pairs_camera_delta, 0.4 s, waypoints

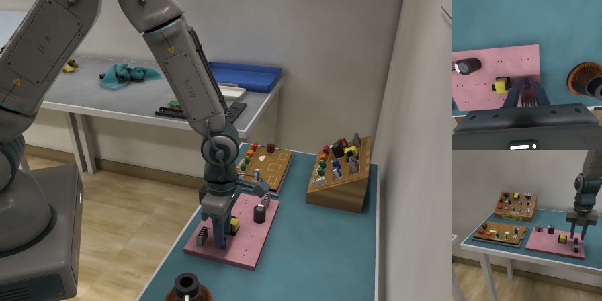R -7 180 820, 2 87 49, -34 47 -82, 30. Camera 616, -2 -87 -49

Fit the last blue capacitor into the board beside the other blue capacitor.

position x=+0 y=+19 z=+11
